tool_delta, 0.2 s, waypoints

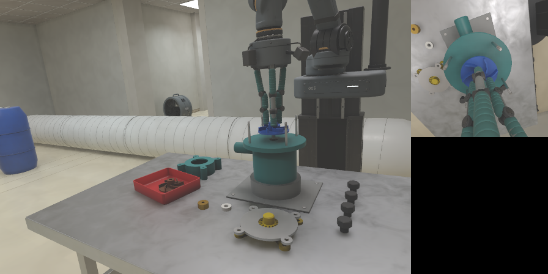R 166 139 705, 1 100 0, 15 0 99, 21. Camera 1104, -2 23 97, 100 9 0

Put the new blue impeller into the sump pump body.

R500500506500500500491
